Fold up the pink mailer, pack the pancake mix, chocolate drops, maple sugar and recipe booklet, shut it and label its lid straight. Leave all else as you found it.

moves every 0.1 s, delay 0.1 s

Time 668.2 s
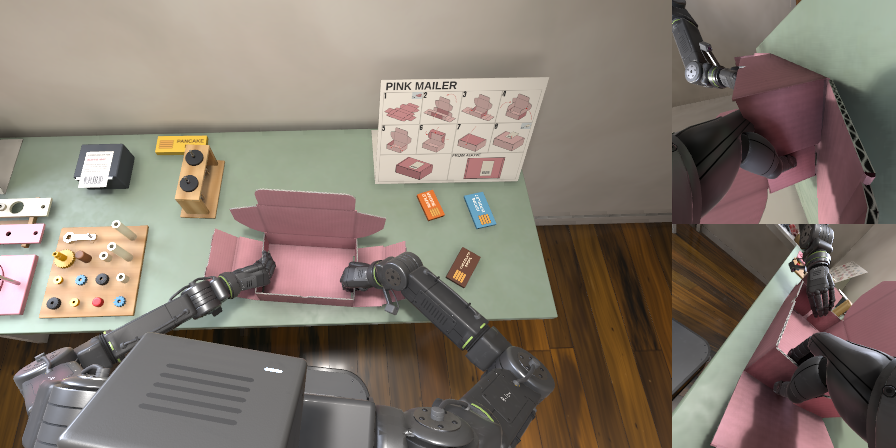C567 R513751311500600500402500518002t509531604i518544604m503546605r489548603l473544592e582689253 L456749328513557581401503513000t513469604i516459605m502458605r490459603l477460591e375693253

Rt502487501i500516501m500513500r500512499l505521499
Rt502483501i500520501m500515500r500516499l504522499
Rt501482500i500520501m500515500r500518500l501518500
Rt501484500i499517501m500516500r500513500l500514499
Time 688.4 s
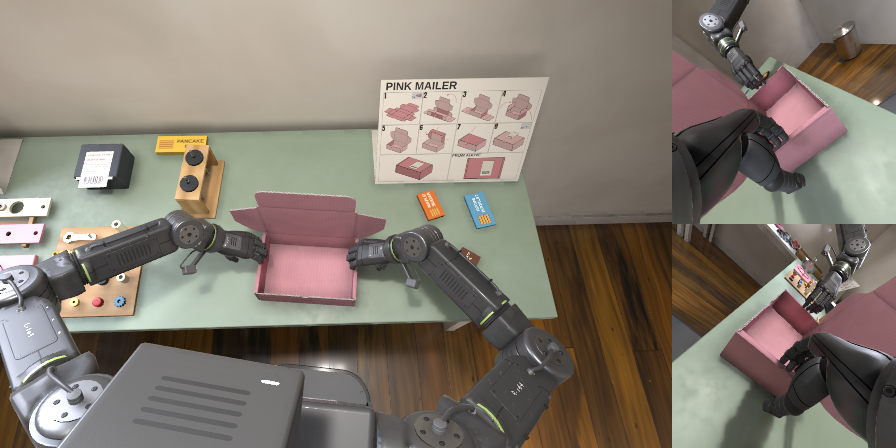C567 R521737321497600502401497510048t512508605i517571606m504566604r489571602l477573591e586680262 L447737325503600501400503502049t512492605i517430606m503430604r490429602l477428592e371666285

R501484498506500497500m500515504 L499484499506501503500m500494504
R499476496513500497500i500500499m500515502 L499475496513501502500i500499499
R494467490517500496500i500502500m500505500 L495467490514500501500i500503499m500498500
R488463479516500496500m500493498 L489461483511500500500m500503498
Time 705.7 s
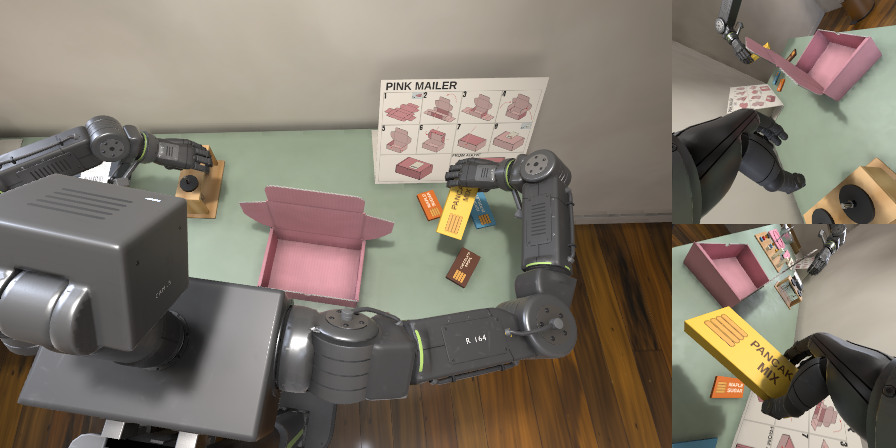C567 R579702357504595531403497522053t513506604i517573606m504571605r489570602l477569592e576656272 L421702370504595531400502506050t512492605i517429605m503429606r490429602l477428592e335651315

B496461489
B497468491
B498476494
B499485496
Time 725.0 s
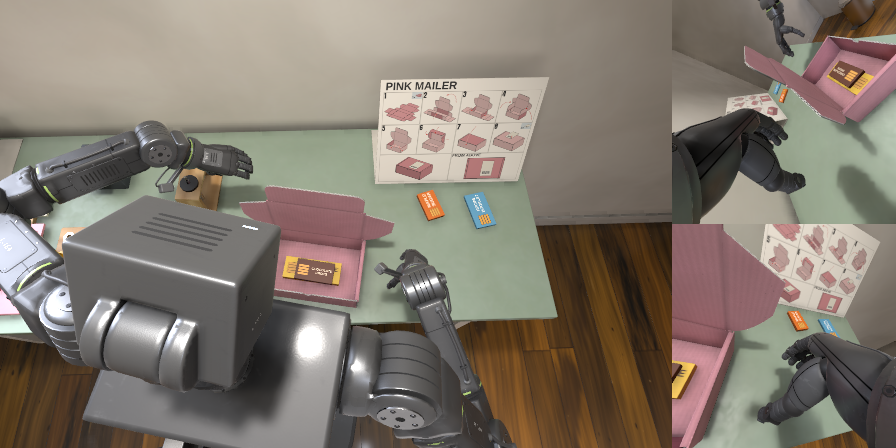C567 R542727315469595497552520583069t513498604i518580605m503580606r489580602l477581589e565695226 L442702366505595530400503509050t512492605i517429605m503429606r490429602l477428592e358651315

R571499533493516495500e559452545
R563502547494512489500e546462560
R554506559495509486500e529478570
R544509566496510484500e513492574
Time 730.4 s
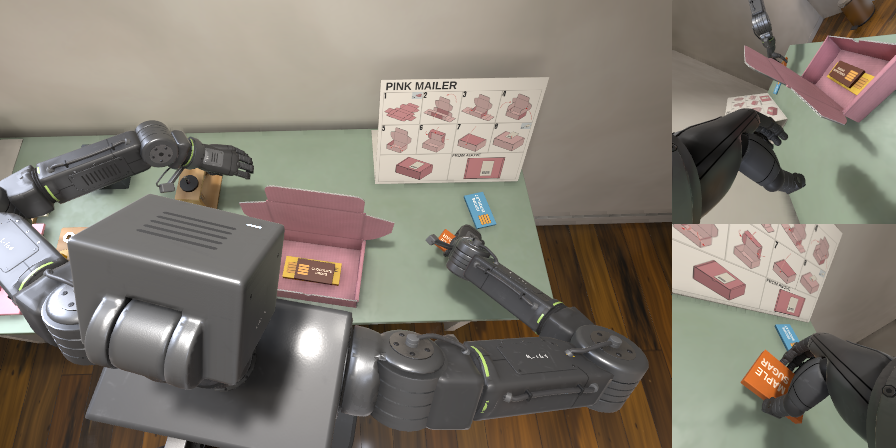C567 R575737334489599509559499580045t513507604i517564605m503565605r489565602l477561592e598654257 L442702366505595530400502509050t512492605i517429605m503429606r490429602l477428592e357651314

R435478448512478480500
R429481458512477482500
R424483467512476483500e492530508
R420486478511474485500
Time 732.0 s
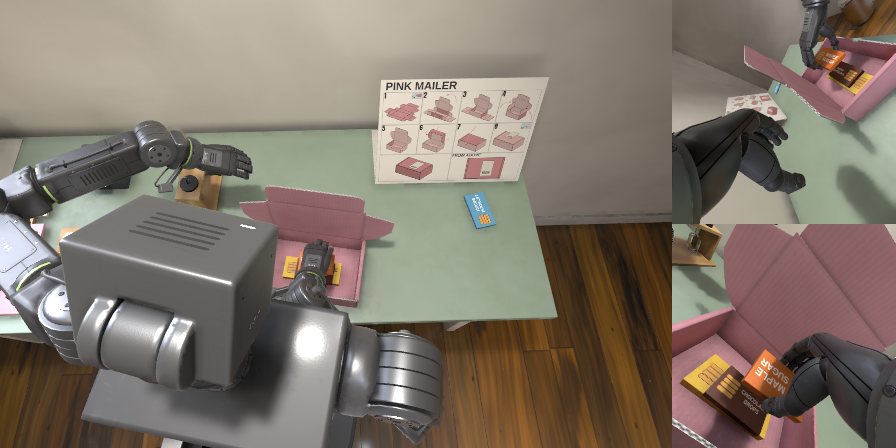C567 R488732323507598518512481597045t512507605i518564605m503565605r490566602l477561592e539711242 L441702366505595530400503509050t512492605i517429605m503429606r490429602l477428592e358651315

hold
hold
hold
hold
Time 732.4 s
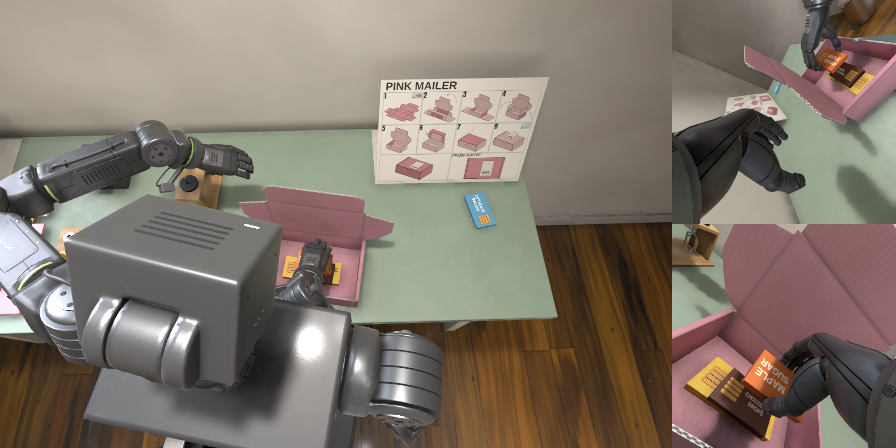C567 R488732323506598518514482597045t512507605i518564605m503565605r490566602l477561592e535711241 L442702366505595530400502509050t512492605i517429605m503429606r490429602l477428592e358651315

hold
R501513500493500503500e490501496
R502528501486500505500e486501497
R502541501485500506500e488501497
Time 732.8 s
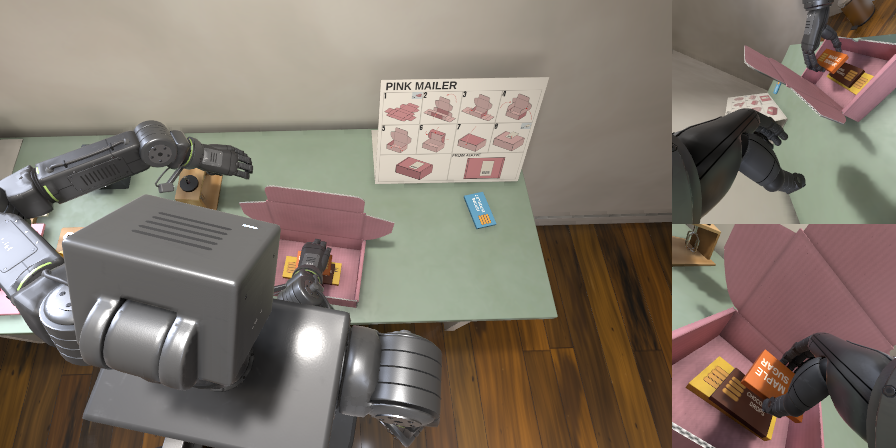C567 R487734323505599515514485598045t512507605i518564605m503565605r490566602l477561592e535711241 L442702366505595530400503509050t512492605i517429605m503429606r490429602l477428592e358651315

R502543500489500505500
R501536499494500503500
R501525499
R501514498
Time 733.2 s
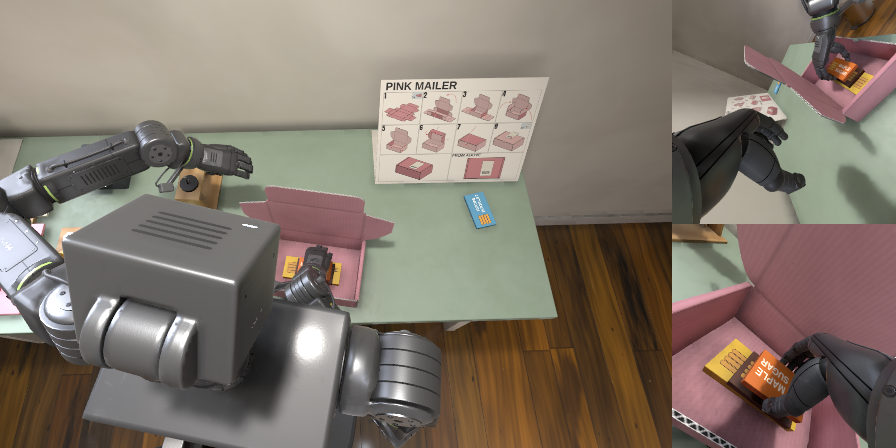C567 R487746323501600502514497599045t512507605i518564605m503565605r490566602l477561592e532711240 L442702366505595530400503509050t512492605i517429605m503429606r490429602l477428592e358651315

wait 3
R501501499t500518498i500490499m501495499r500498500
Rt500506500i500497500m500498500r500499500
Rt500499500i500501500m500501500r500501500l500501500
Rt500499500i500501500r500501500l500502500
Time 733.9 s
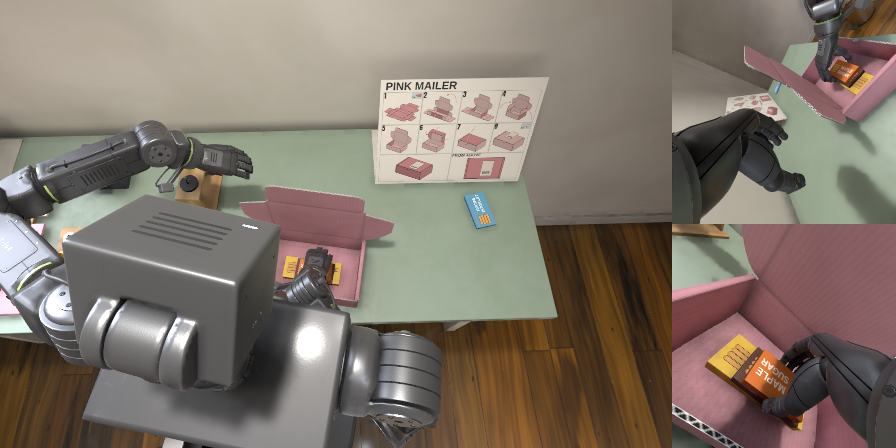C567 R487749323500600502514498599046t512507605i518565606m503565605r489566602l477561592e532711240 L442702366505595530400503509050t512492605i517429605m503429606r490429602l477428592e358651315

Rt500499500i500502500m500502500r500502500l500503500
Rt500498500i500502500m500503500r500503500l500503500
Rt500495500i500508500m500508500r500507500l500507500
Rt500491500i500515499m500512500r500512500l500514499
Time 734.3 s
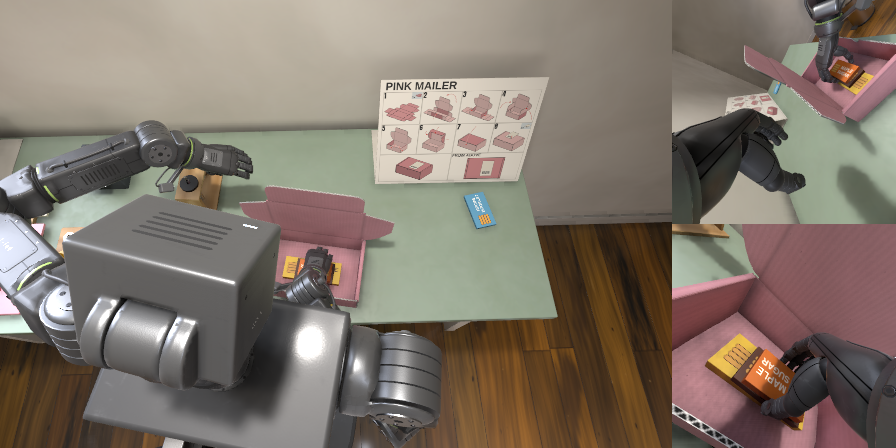C567 R487749323500600502514498599051t512504605i518568606m503568605r489569602l477564592e532711240 L442702366505595530400503509050t512492605i517429605m503429606r490429602l477428592e358651315

Rt500491500i500515500m500513500r500513500l500516497
Rt500495500i500509500
Ri500502500l500506498
Rl500502499
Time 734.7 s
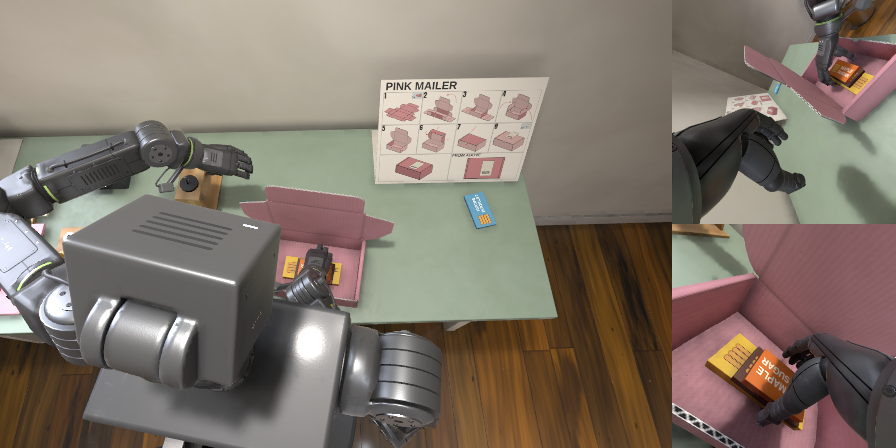C567 R487749323500600502514498599075t512495605i518583606m503582605r489582602l477580589e532711240 L442702366505595530400503509050t512492605i517429605m503429606r490429602l477428592e358651315

Rl500501500
R501498499l499501499
R501495499
R501486499
R500476499
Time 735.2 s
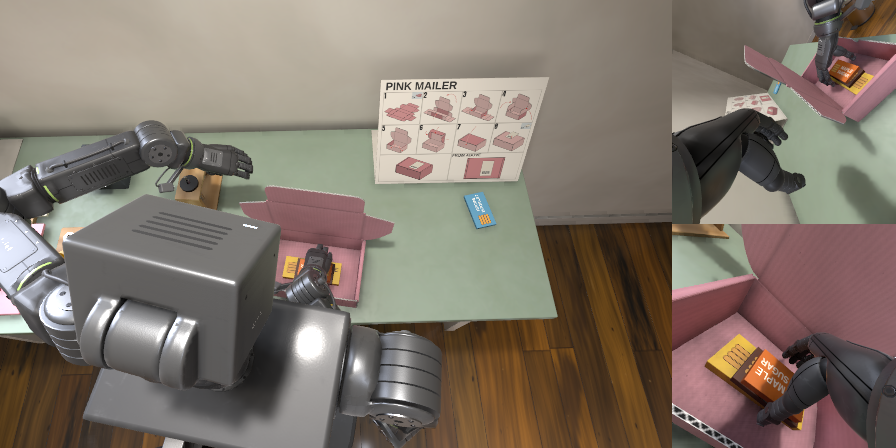C567 R488748323500600502514498599074t512495605i518582605m503583605r489583602l477581589e532711240 L442702366505595530400503509050t512492605i517429605m503429606r490429602l477428592e358651315

R500466499504500498500
R503462497508500498500e495499492
R517466493513502502500e502493471
R536473488517505507500e514485450
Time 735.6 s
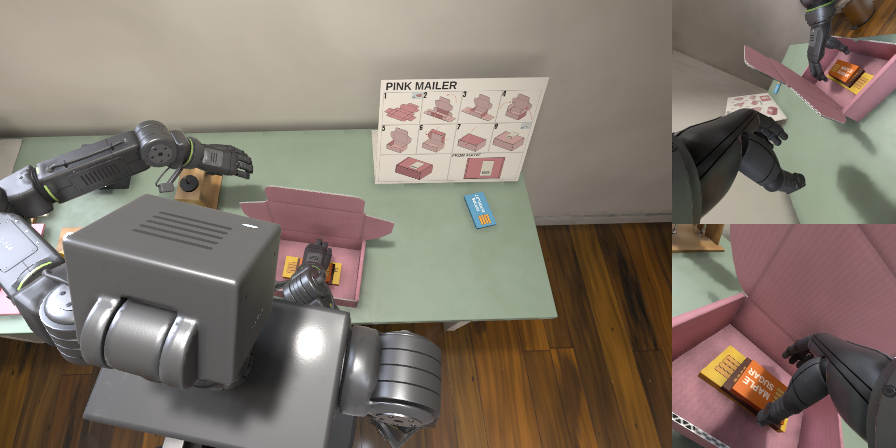C567 R488738323502600507514493599074t512495605i518582605m503583605r489583602l477580590e531711239 L442702366505595530400503509050t512492605i517429605m503429606r490429602l477428592e358651315

R556477484521508512500e535473437
R570478481524510515500e551462434
R577478484524512514500e551457439
R580480488522515511500e538459448
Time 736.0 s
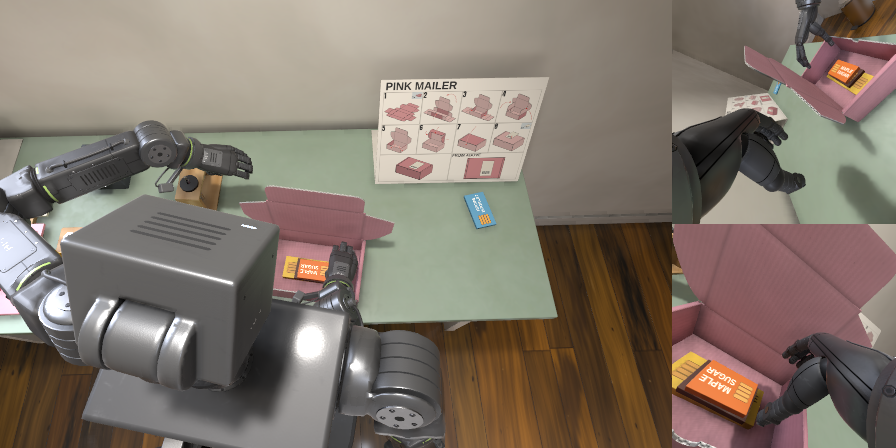C567 R504731319491596528524475594074t512495605i518582605m503583605r489583602l477580590e539705223 L442702366505595530400503509050t512492605i517429605m503429606r490429602l477428592e358651315

R579483497518519505500e517470462
R579487504513523500500e500483476
R579491510508527496500e491498493
R580496515503529495500e490509508
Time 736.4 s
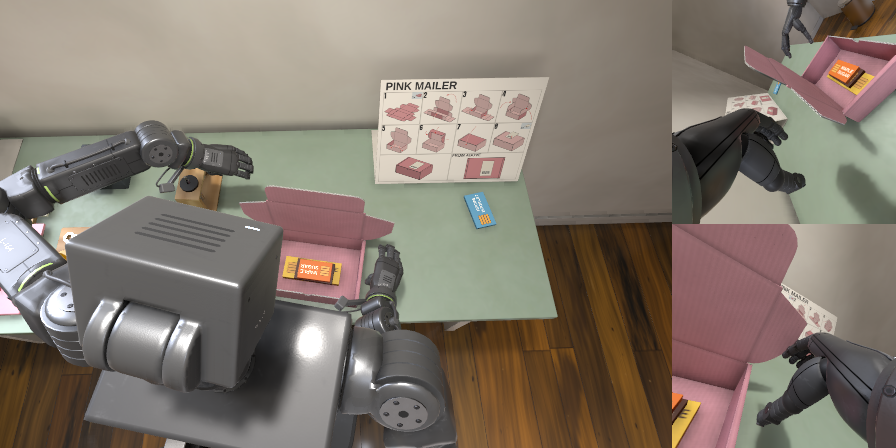C567 R528726319492588546544461581074t512495605i518582605m503583605r489583602l477580590e548694210 L442702366505595530400503509050t512492605i517429605m503429606r490429602l477428592e358651315

R580500518498528497500e501515522
R581505521493526500500e513516533
R581509523488522506500e529512543
R581514524483519510500e540507550
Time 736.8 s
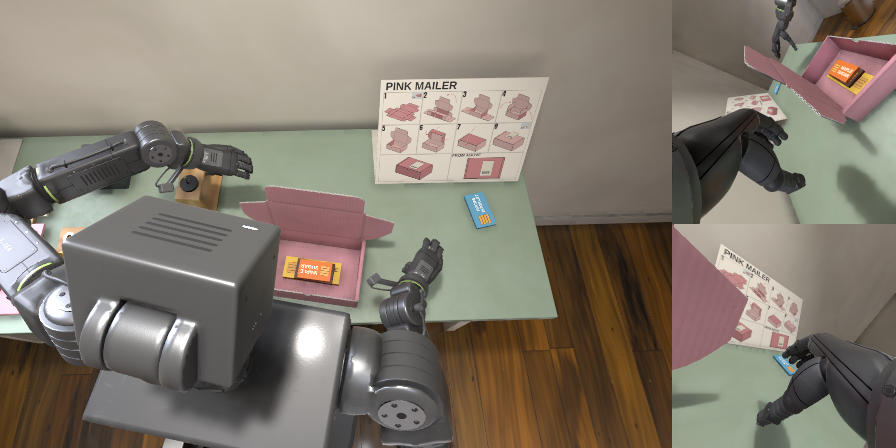C567 R553726325507589544564462567074t512495605i518582605m503583605r489583602l477580590e548697214 L442702366505595530400503509050t512492605i517429605m503429606r490429602l477428592e358651315

R580516526481517514500e546502556
R578517529480516515500
R573516534482516514500
R566515541484517511500
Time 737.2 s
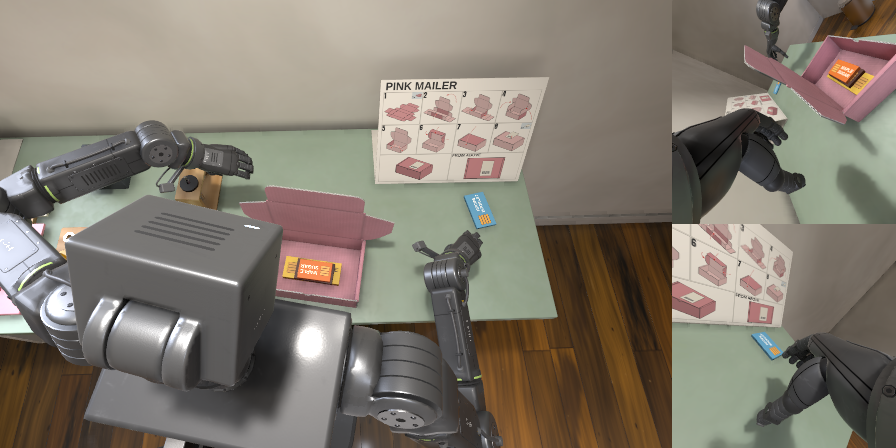C567 R577732333500597525579485559074t512495605i518582605m503583605r489583602l477580590e561699230 L442702366505595530400502509050t512492605i517429605m503429606r490429602l477428592e358651315

R556515550487518507500
R546515559490520502500
R537515567492521498500
R531513571494521495500
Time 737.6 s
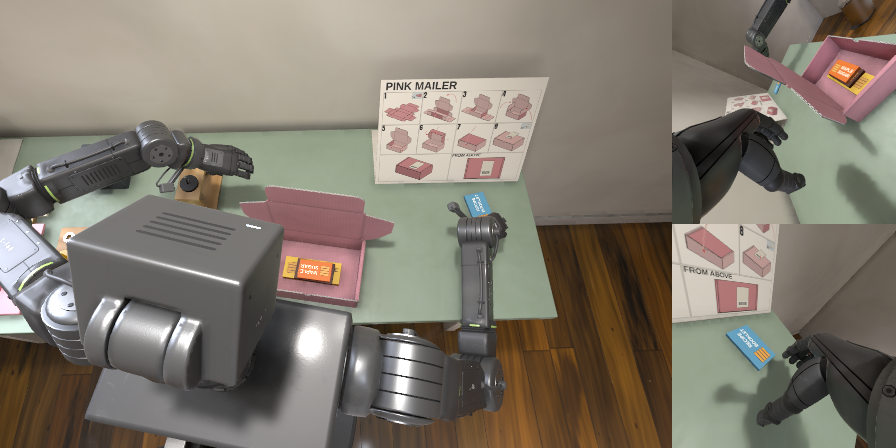C567 R595738348495599511590500543074t512495605i518582605m503583605r489583602l477580590e566700254 L442702366505595531400502509050t512492605i517429605m503429606r490429602l477428592e358651314

R523510564496518494500
R517507552497514494500
R510504533499509495500
hold
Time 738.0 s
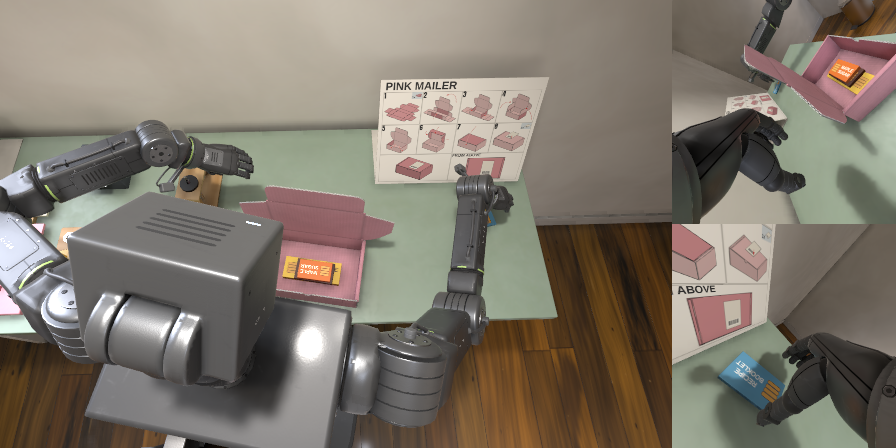C567 R603742368501600505597498525074t512495605i518582605m503583605r489583602l477580590e562696282 L442702367505595530400502509050t512492605i517429605m503429606r490429602l477428592e357651314

hold
hold
hold
hold
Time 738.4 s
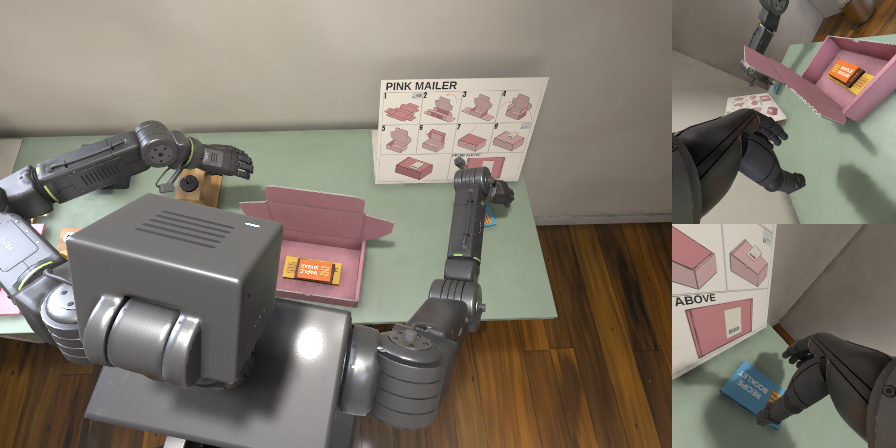C567 R604742370504600506597495523074t512495605i518582605m503583605r489583602l477580590e560694288 L442702366505595531400502509050t512492605i517429605m503429606r490429602l477428592e357651314

hold
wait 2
R499499499
hold
hold
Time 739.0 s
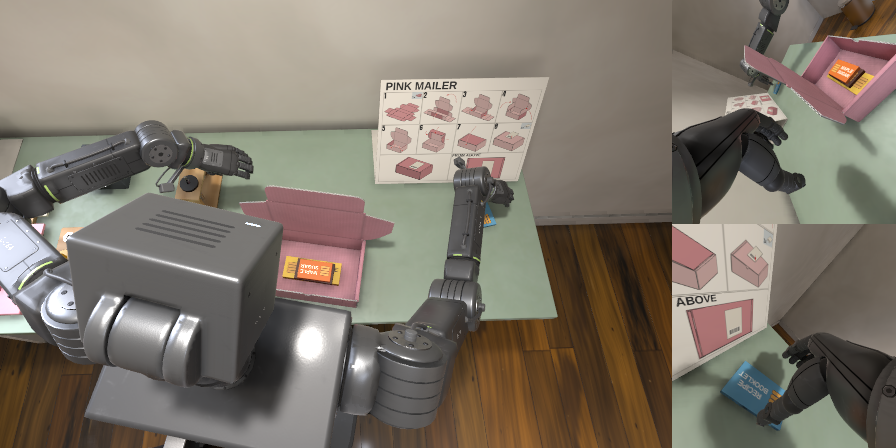C567 R604742371504600506597495523074t512495605i518582605m503583605r489583602l477580590e560694288 L442702366505595530400502509050t512492605i517429605m503429606r490429602l477428592e357651314

R501512499497500501500
R503525499495500502500
R503536499495500502500
R502539499
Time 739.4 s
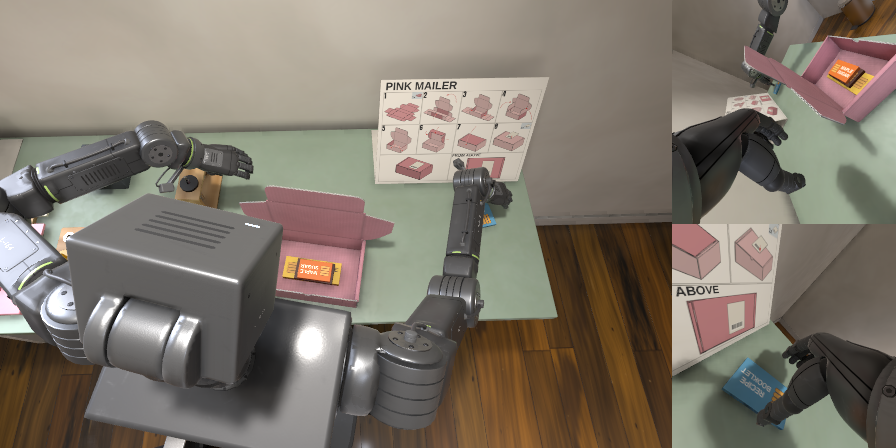C567 R604746371503600503597497523074t512495605i518582605m503583605r489583602l477580590e559693290 L442702366505595530400502509050t512492605i517429605m503429606r490429602l477428592e357651314

R501532499
R500523499499500500500
R500513498
R500505498
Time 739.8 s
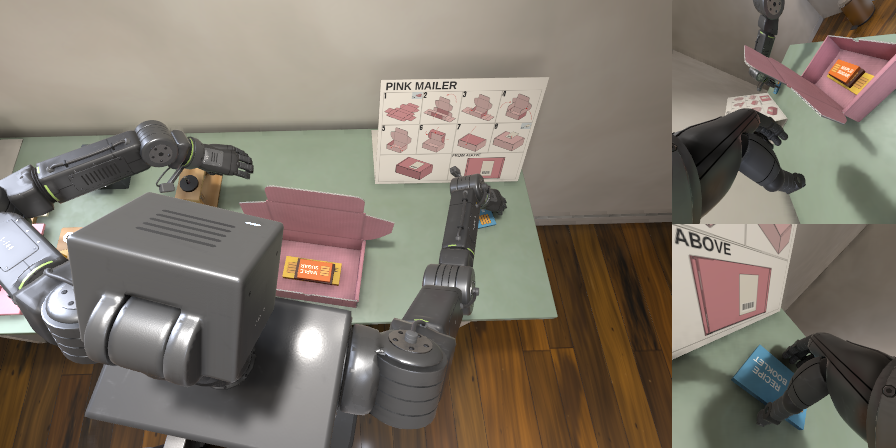C567 R604757371502600500597498523074t512495605i518582605m503583605r489583602l477580590e557691295 L442702366505595530400502509050t512492605i517429605m503429606r490429602l477428592e357651314

Rt500501500
hold
hold
Rt500505500i500495500m500494500r500495500l500493502
Rt500511500i500489500m500489500r500489500l500488502
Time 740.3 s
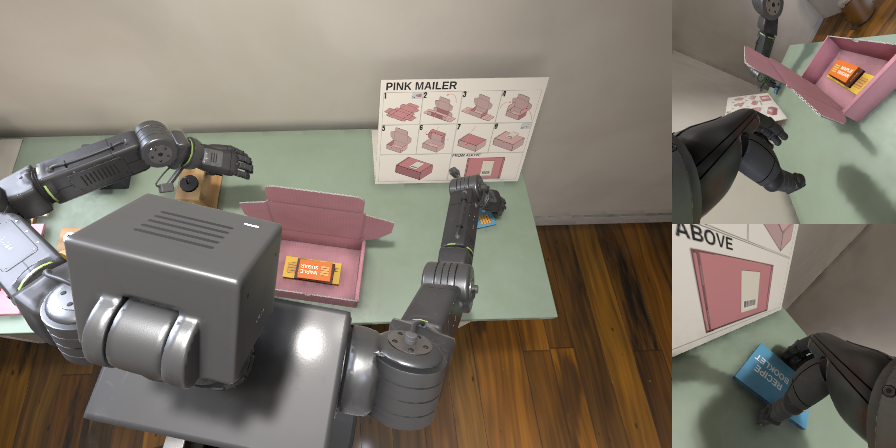C567 R604757371502600500597498523074t512495604i518582605m503583605r489583602l477580590e557690296 L442702366505595530400502509050t512492605i517429605m503429606r490429602l477428592e357651314

Rt500512500i500489500m500488500r500489500l500488501
R500501498t501513500i500489500m500488500r500489500l500492499
Rt501513500i500490500m500489500r500490500l499498499
Rt501501500i500501500m500495500r500495500l500499500
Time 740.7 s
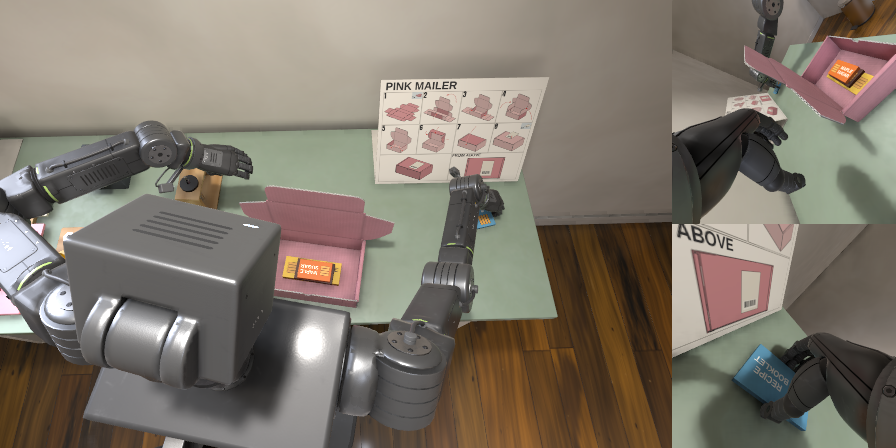C567 R604757371502600500597498523054t512502604i518569606m503569605r489569603l477565591e557690296 L442702366505595530400503509050t512492605i517429605m503429606r490429602l477428592e357651314

Rt500509501i500498500m501500500r500499500l500501500
Rt500519499i500494499m500499499r500499499l500501500
Rt500527498i500490499m500497499r500498499
hold
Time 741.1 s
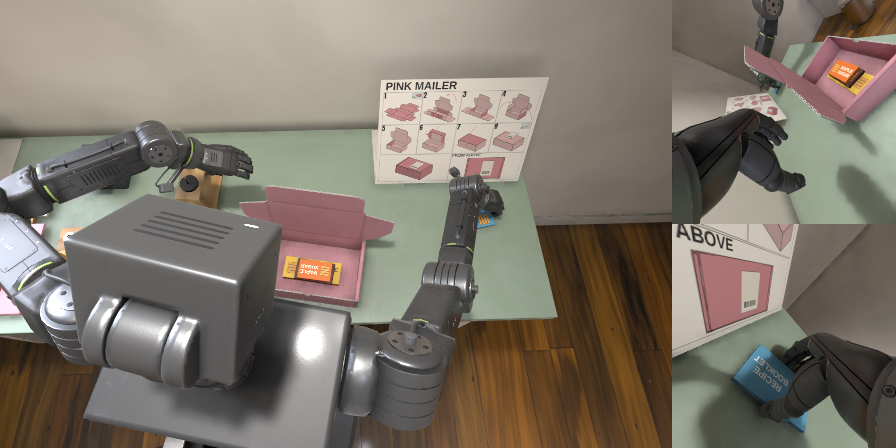C567 R604757371502600500597498523054t513503604i518569605m503570605r489569602l477566591e557690296 L442702366505595530400503509050t512492605i517429605m503429606r490429602l477428592e357651314

Ri499489499m500494500l500499500
Rm500493499
R501498498
R501493498r501497500
R496486493501497499500 L497499500
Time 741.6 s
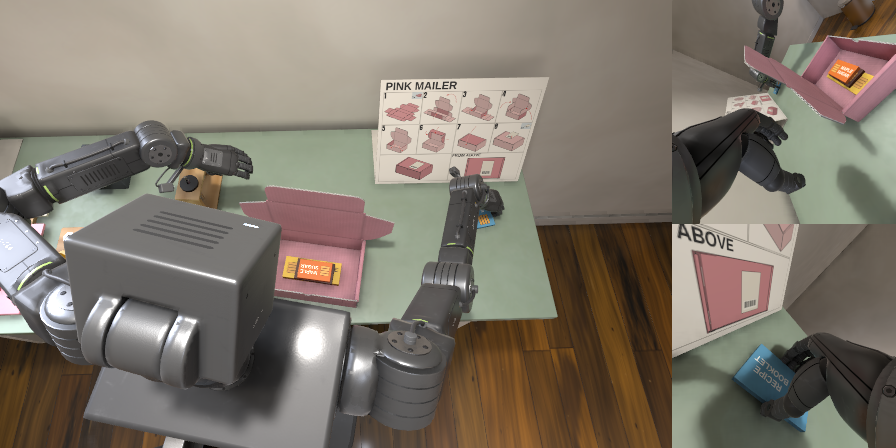C567 R604757371501600500597499523053t512504604i517569605m503569605r489569602l477566591e557690296 L442702366505595530400503509050t512492605i517429605m503429606r490429602l477428592e357651314

R486479484503491497500e510522457 L490499500
R474472471505483496500 L482499501
R462466460506476495500 L475499501
R454463454507472495500 L471499502
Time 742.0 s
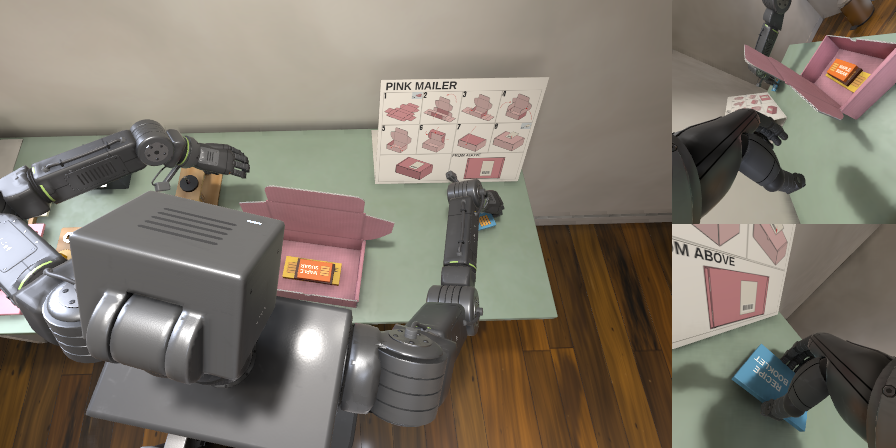C567 R600751366505600504594495532052t512504604i517569605m503569605r490569602l477566591e559696286 L439702367505595530400502509050t512492605i517429605m503429606r490429602l477428592e356650313

R450461451506470495500 L468499503
R449462450506469495500 L468500504
R449462450505468495500e525486424 L467500504
R453466454505470495500 L471500503
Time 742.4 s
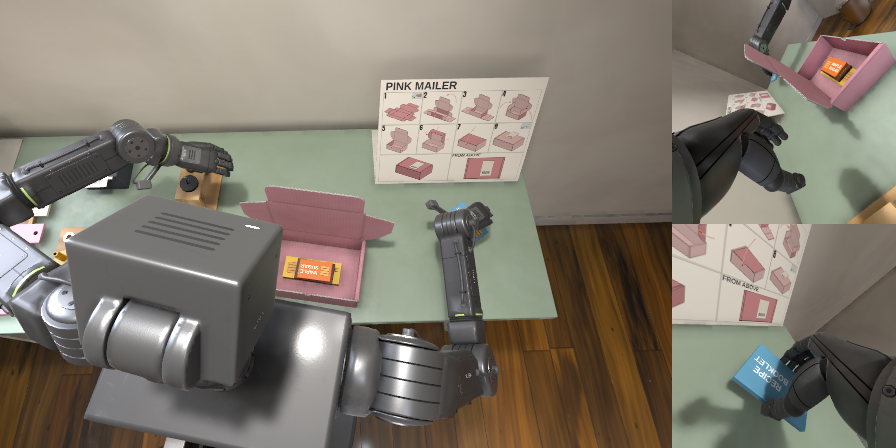C567 R586739352509599513579486559052t512504604i517569605m503569605r490569602l477566591e565701259 L429702368505595530400503509050t512492605i517429605m503429606r490429602l477428592e353648308

R460471461504474496500 L475499502
R471479472503481498500 L483499502
R483487484 L490499501
hold
